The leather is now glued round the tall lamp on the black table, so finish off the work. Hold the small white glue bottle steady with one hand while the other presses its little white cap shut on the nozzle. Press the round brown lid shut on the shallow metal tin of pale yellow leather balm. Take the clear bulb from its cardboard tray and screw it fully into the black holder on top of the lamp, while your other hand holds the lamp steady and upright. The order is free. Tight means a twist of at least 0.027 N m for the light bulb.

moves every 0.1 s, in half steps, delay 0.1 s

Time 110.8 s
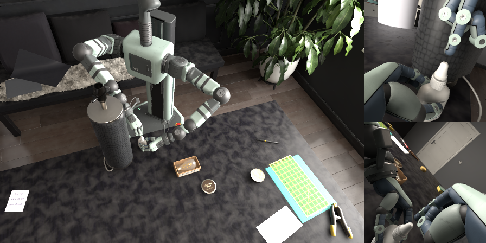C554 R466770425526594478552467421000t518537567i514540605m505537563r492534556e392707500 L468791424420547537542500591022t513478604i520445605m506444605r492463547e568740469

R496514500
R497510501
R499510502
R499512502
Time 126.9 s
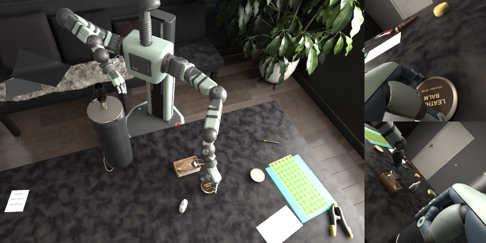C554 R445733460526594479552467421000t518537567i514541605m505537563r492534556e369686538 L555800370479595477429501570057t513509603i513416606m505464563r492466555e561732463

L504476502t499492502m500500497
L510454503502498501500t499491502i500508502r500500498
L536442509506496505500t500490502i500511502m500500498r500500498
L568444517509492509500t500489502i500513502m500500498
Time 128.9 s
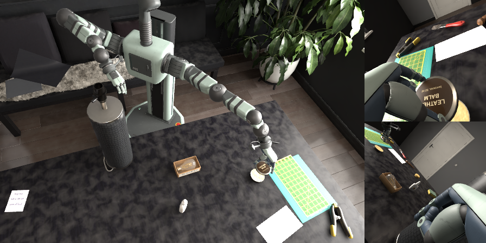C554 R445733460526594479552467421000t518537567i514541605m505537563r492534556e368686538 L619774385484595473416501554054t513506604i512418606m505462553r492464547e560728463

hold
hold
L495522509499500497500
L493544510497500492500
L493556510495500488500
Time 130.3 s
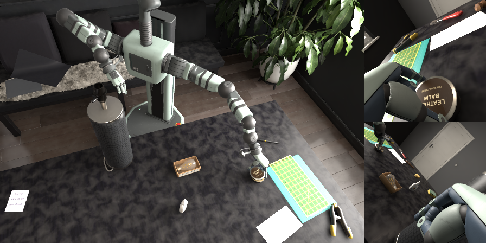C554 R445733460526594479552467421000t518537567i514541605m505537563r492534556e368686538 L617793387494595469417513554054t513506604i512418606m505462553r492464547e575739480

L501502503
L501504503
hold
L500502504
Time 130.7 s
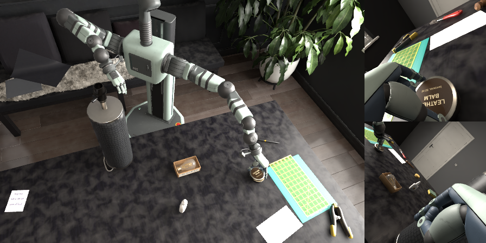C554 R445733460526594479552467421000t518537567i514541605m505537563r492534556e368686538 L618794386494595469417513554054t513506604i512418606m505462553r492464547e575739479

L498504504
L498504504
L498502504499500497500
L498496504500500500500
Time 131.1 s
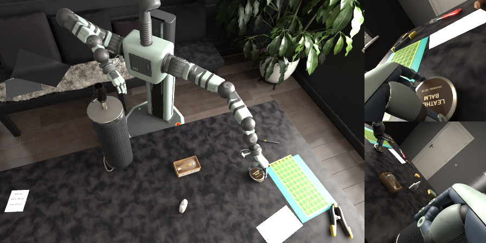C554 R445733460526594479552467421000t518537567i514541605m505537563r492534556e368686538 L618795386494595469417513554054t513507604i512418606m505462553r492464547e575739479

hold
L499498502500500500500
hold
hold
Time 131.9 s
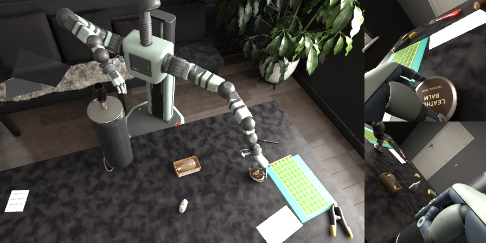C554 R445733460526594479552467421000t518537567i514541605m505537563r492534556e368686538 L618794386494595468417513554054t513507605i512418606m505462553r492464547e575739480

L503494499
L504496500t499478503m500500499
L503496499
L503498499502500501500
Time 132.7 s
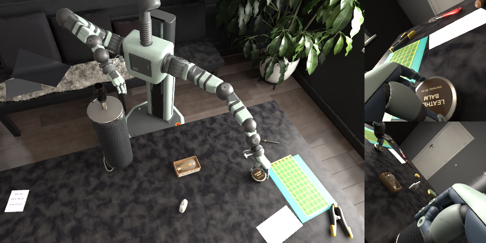C554 R445733460526594478552467421000t518537567i514541605m505537563r492534556e368686538 L620795385491595471417508555054t512507604i512418606m505463552r492464547e570736473

L500500500505500507500
L501500503505500507500
L499500502504500506500
L499500502502500505500t502478503
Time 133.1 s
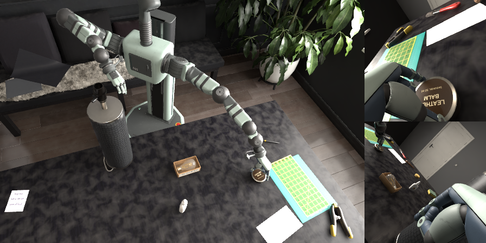C554 R445733460526594479552467421000t518537567i514541605m505537563r492534556e368686538 L620795385486596475416502555054t512506604i512418606m505463552r492464547e565737466

L498500504503500504500
L498500504
hold
hold
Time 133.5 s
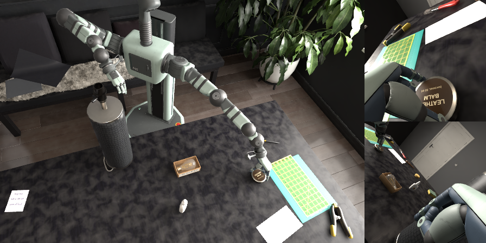C554 R445733460526594478552467421000t518537567i514541605m505537563r492534556e368686538 L620795385484596476416500555054t513506605i512418606m505463552r492464547e563738464

Lt500484503i500517502
Lt500495501i500506501
L498498504t499500500i500499500
Lt499500500
Lt501500500
Lt501500500i500501500
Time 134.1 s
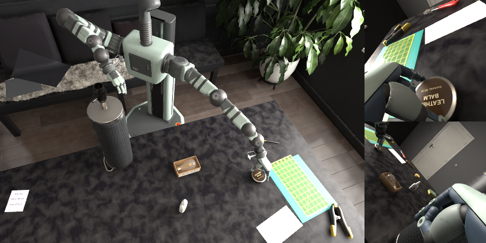C554 R445733460526594479552467421000t518537567i514541605m505537563r492534556e368686538 L620796385484596476416500555057t513509604i512415605m505463552r492464547e563738464

Lt500501500i500498500
Lt500501499
Li501497499
L498496504i500499500
Li500498500m500501504r500501503
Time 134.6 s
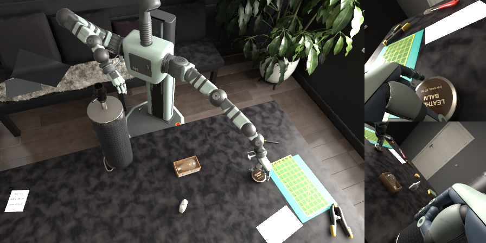C554 R445733460526594479552467421000t518537567i514541605m505537563r492534556e368686538 L620796385484596476416500555060t513510603i513413604m505463552r492464547e563738464

Lt500500501
hold
hold
hold
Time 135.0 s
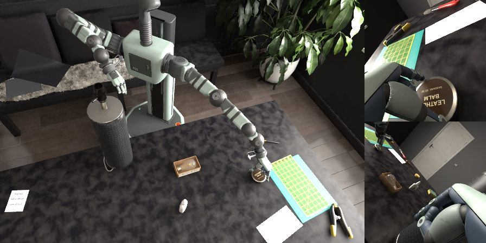C554 R445733460526594479552467421000t518537567i514541605m505537563r492534556e368686538 L620795385484596476416500555059t513510603i513414605m505464556r492465550e563738464

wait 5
Lm500500502r500501502
Lm500500504r500501504
L497494505m500500504r500501504
L497488505i500497499m500500503
L498480504m500500502r500500502
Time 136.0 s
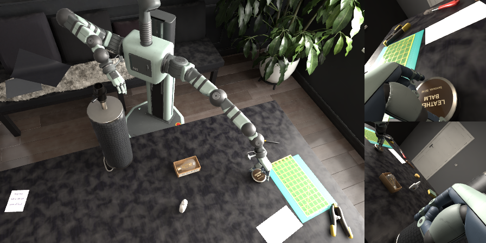C554 R445733460526594479552467421000t518537567i514541605m505537563r492534556e368686538 L620795385484596476416500555059t513510603i513413605m505464561r492466554e563738464

L498476504
L498474504m500500501
L499474506499500488500
L495474506498500474500
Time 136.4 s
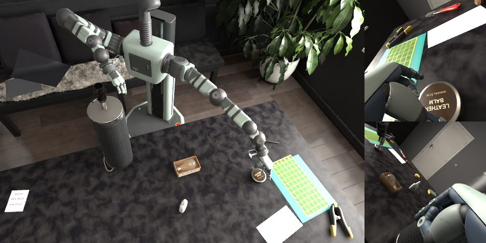C554 R445733460526594479552467421000t518537567i514541605m505537563r492534556e368686538 L621790385487596476416502555060t513510603i513411604m505464562r492466555e564735465

L492478507497500467500
L492484507498500465500
L493490505499498463500
L493492505498498465500
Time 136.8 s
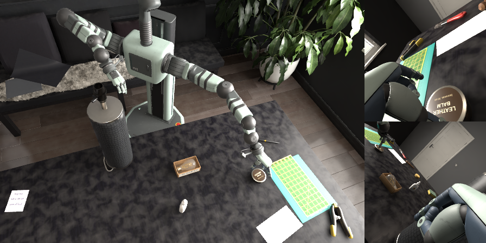C554 R445733460526594478552467421000t518537567i514541605m505537563r492534556e368686538 L620787385507596474419521555060t513510603i513411604m505464562r492466555e572735475

L495494506497500476500
L497496505498500490500
hold
hold
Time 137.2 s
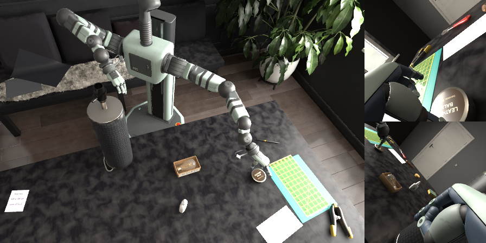C554 R445733460526594479552467421000t518537567i514541605m505537563r492534556e368686538 L620787385521594473423533554060t513510603i513411604m505464562r492466555e576740481

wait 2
Lt501499500i500499500m500500501
Lt522485502i502492497m500500510r500501504
Lt545460494i505483492m498483534r499497523
Lt547437477i508473482m498442540r496467544
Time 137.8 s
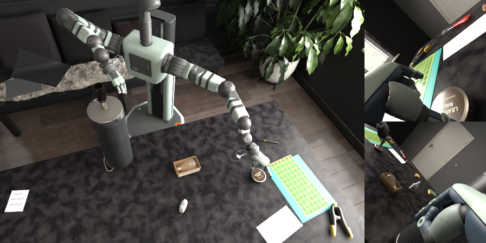C554 R445733460526594479552467421000t518537567i514541605m505537563r492534556e368686538 L620787385521594473423533554050t537496605i515404601m505463577r492467563e576739481

Lt520426463i508476481m499416516r494423529
Lt491439465m501426487r495418501
Lr497446481
Lt490488493i500500499m500487489
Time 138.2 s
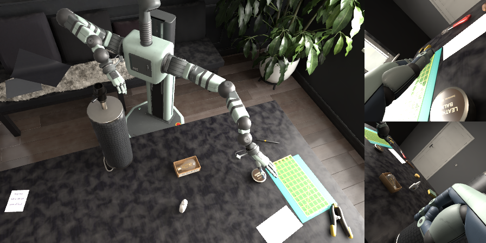C554 R445733460526594479552467421000t518537567i514541605m505537563r492534556e368686538 L620787385521594473423533554029t559422567i522381584m504378593r486389591e576739480

Lt494501503i495514512m499510508r500499499
Lt494514509i492539523m499550519r501527516
Lt487526510i493562518m501582497r504569510
Lt478535503i497557507m502572466r506579475
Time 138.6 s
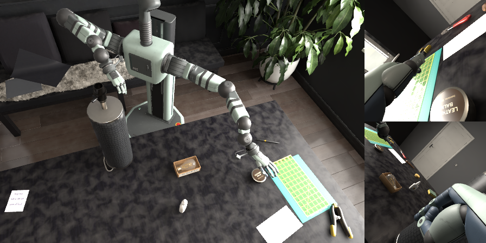C554 R445733460526594479552467421000t518537567i514541605m505537563r492534556e368686538 L620787385521594473423533554003t546424572i516408603m503407605r486398596e576739480

Lt476533495m501538461r505554459
Lm501510478
Li500505499
Lt496505498i500504499m500501495r500501495
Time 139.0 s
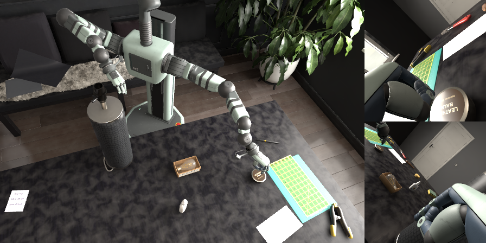C554 R445733460526594479552467421000t518537567i514541605m505537563r492534556e368686538 L620787385521594473423533554000t521460569i514456606m505463566r491467560e576739480

L498502504t497503499i500504499r500499496
L498512504
L497520505r500499498
L497522505
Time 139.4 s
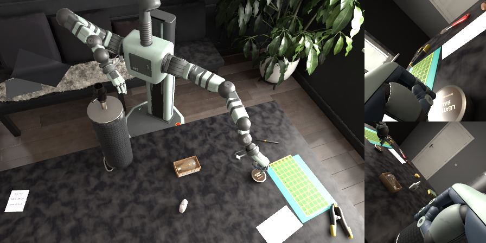C554 R445733460526594479552467421000t518537567i514541605m505537563r492534556e368686538 L620789386521594473423533554000t518463568i514459605m505464562r491466556e576740480

L495522504
L496518503
L498516504
L500512504
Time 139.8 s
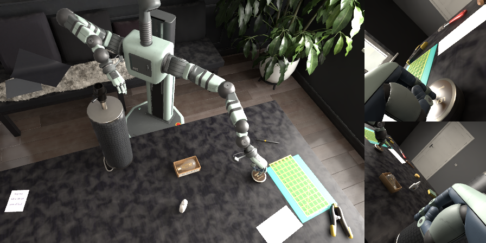C554 R445733460526594479552467421000t518537567i514541605m505537563r492534556e368686538 L619794386521594473423533554000t518463568i514459605m505464562r491466555e575740480

L500516504i500501500
L500522504
L500528504
L503532504
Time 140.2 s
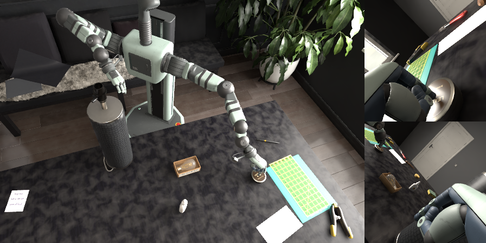C554 R445733461526594478552467421000t518537567i514541605m505537563r492534556e369686538 L619794386522593472423534553000t518463568i514459605m505464562r491466555e574739479

L503534504i500501500
hold
hold
Li500502499
Li501503499
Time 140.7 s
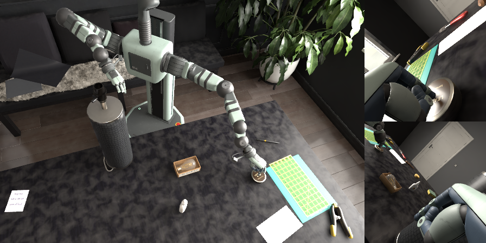C554 R444733461527594478552467421000t518537567i514541605m505537563r492534556e369686538 L619794386522593471423535553000t518463568i514458605m505464562r491466555e574739478

L505524503
L503502504
L495472504505504503500
L478440504506512501500i500504499
L455424509508522502500i500501500
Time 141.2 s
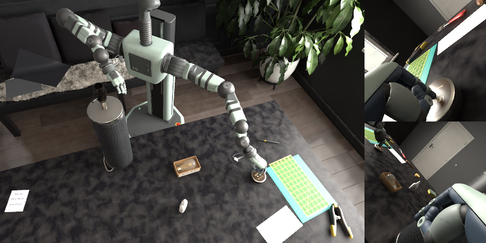C554 R446733459526594479552468421000t518537567i514541605m505537563r492534556e369686538 L618792385520594474424532556000t518463568i515460604m505464562r491466555e576741482

L434442511512530504500i500499500
L423466510514534503500
L423482506514536503500
L423488506514538503500i500501500
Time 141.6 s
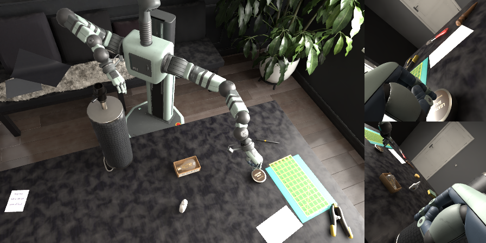C554 R445733460526594478552467421000t518537567i514541605m505537563r492534556e368686538 L606782387515596477435527571000t518463568i515461604m505464562r491466555e578743485

L424490508513538502500
L421490509513538502500i500501500
L421490509512536504500i500499500
L419490508510538503500
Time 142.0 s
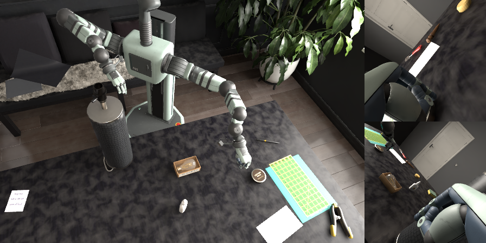C554 R445733460526594479552467421000t518537567i514541605m505537563r492534556e369686538 L590780388508598484457518588000t518463568i515461604m505464562r491466555e578743485

L421492509508538502500
L423492510508538502500
L425492511506540501500i499500500
L424492513506540501500
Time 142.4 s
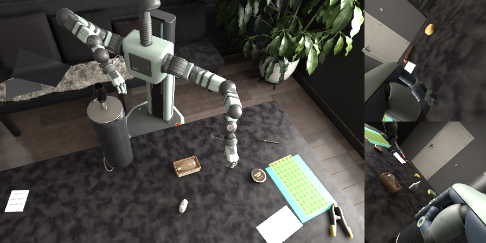C554 R445733460526594479552467421000t518537567i514541605m505537563r492534556e369686538 L571778390502599489486511598000t518463568i515462604m505464562r491466555e577741484

L421492514504540500500i500499500
L421492514504538502500i500498501
L424492513502538501500i500499500
L424492513503540499500
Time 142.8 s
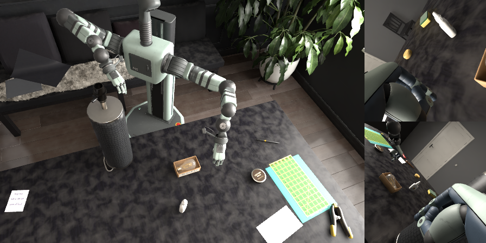C554 R445733460526594479552467421000t518537567i514541605m505537563r492534556e369686538 L557777392500600492511508599000t518463568i515462604m505464562r491466555e577740483

L421492514503540499500i500499500
L424492513503538499500
L430492514503534499500i499497501
L443492511503528499500
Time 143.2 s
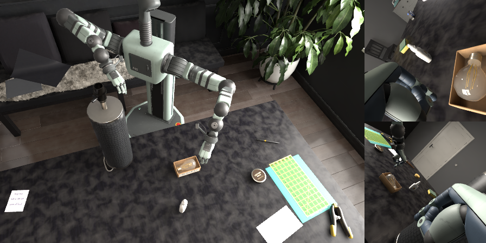C554 R445733460526594479552467421000t518537567i514541605m505537563r492534556e369686538 L541776394499600494539506592000t518463568i515462604m505464562r491466555e575736480

L457494509503522499500i500499501
L472496506502514501500i500499500
L487498504i500499500
hold
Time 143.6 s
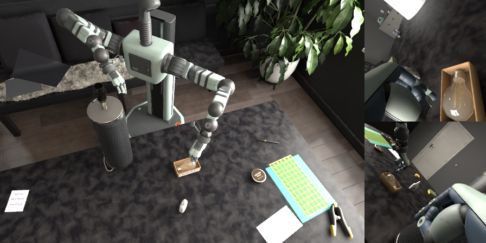C554 R445733460526594479552467421000t518537567i514541605m505537563r492534556e369686538 L532775396498600497553504585000t518463568i515461604m505464562r491466555e573732477

L501498503500500500500
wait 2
Lt500500501i500498501
Lt499500511i498489503
Lt498512529i498472503
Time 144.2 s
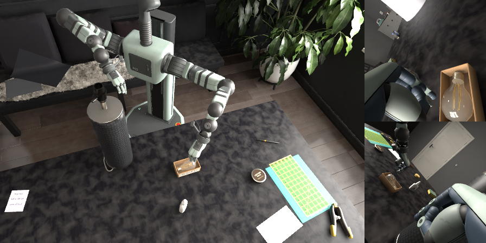C554 R445733460526594479552467421000t518537567i514541605m505537563r492534556e369686538 L531775396498600497554504584000t518463571i514456606m505464562r491466555e573732477

L498498504t496535535i498461500
Lt496545523i500464496
hold
Lt499518498
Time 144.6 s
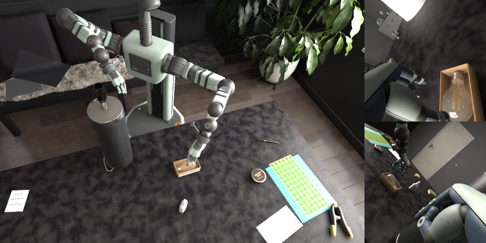C554 R445733460526594479552467421000t518537567i514541605m505537563r492534556e369686538 L531775396498600497554504584051t513504605i513417606m505464562r491466555e573732477

Li500494498
hold
hold
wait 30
L497510501500502500500t500494501i500502500
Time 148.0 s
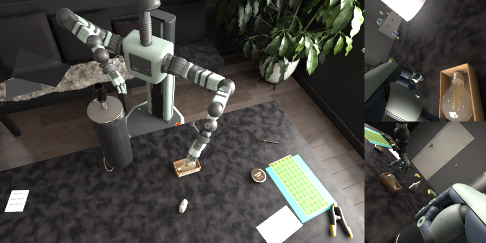C554 R445733460526594479552467421000t518537567i514541605m505537563r492534556e369686538 L531775396498600497554504584059t513510603i513413605m505464562r491466555e573732477

L496526498t500492501i500505501
L498538499500504500500t500494501i500505501
L497542501t500484502i500513502m500500499r500500499
L497536501t500499500i500495499m501500500r501500500
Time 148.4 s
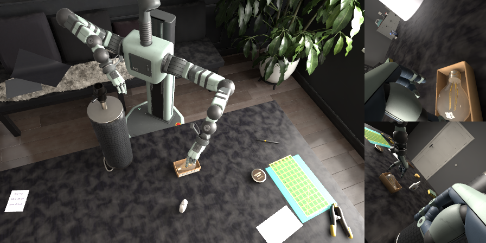C554 R445733460526594479552467421000t518537567i514541605m505537563r492534556e369686538 L531781396498600497556503583047t513503605i513422607m505464562r491466555e573734477

L499532502498502499500i500494498m500500501
L499526502t500488500i500506500m500500499r500500499
L498522504t500503500i500495499m500499500r499500500
L498518504500500500500i500496498
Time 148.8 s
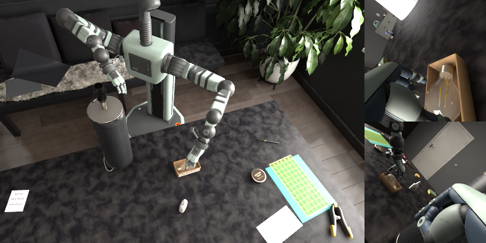C554 R445733460526594479552467421000t518537567i514541605m505537563r492534556e369686538 L531788395498600497556504582041t513498605i513423607m505464562r492466555e574735477

L499516502t500508499i500494498m500500501r500500501
L499510502i500499499
L499506502
hold
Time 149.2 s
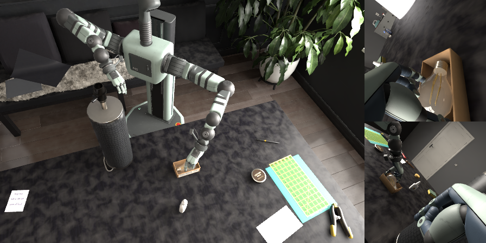C554 R445733460526594479552467421000t518537567i514541605m505537563r492534556e369686538 L530791395498600497556504582048t513502605i513419605m505463562r492466556e574736477

hold
hold
Lm500500502
Lt500497500i500504500m500500501
Lt500496500i500505500
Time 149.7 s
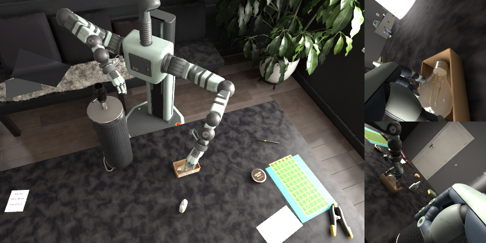C554 R445733460526594479552467421000t518537567i514541605m505537563r492534556e369686538 L530791395498600497556504582047t513501605i513420605m505464561r492466556e574736477

Lt500496500i500505500
Lt500496500i499500500
L500502504t500496500
hold
